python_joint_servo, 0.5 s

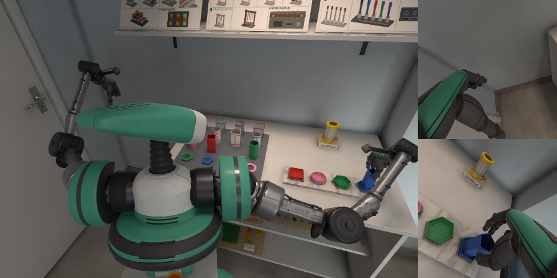R joints 142 119 -90 73 83 -80 -31, 275 -770 109, 0 -2 -100, 95 -32 1, 45, tips 15 17 125, 24 77 125, 6 77 126, -10 41 64, -22 40 57. L joints 105 43 -42 73 58 -97 16, 669 327 287, 0 0 -100, -100 0 0, 96, tips 15 12 123, 21 -106 124, 4 -106 125, -13 -107 122, -28 -104 102. Torso joints 116. Base. Camera -380 -150 784, 81 2 -59, -1 -100 -5
right.servo_j([2.483, 2.085, -1.577, 1.279, 1.445, -1.398, -0.543])
right.gripper.move(0.045)
right.move_thumb(0.015, 0.017, 0.125)
right.move_index(0.024, 0.077, 0.125)
right.move_middle(0.006, 0.077, 0.126)
right.move_ring(-0.010, 0.041, 0.064)
right.move_little(-0.022, 0.040, 0.057)
left.servo_j([1.837, 0.756, -0.739, 1.273, 1.017, -1.701, 0.272])
left.gripper.move(0.096)
left.move_thumb(0.015, 0.012, 0.123)
left.move_index(0.021, -0.106, 0.124)
left.move_middle(0.004, -0.106, 0.125)
left.move_ring(-0.013, -0.107, 0.122)
left.move_little(-0.028, -0.104, 0.102)
torso.move(0.116)
base.move(0.000, 0.000, 0.000)

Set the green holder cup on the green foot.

right.servo_j([2.465, 2.153, -1.594, 1.685, 1.388, -1.414, -0.181])
right.gripper.move(0.052)
right.move_thumb(0.015, 0.013, 0.125)
right.move_index(0.024, 0.081, 0.125)
right.move_middle(0.006, 0.081, 0.126)
right.move_ring(-0.010, 0.040, 0.065)
right.move_little(-0.021, 0.040, 0.059)
left.servo_j([1.841, 0.755, -0.739, 1.272, 1.017, -1.703, 0.271])
torso.move(0.115)
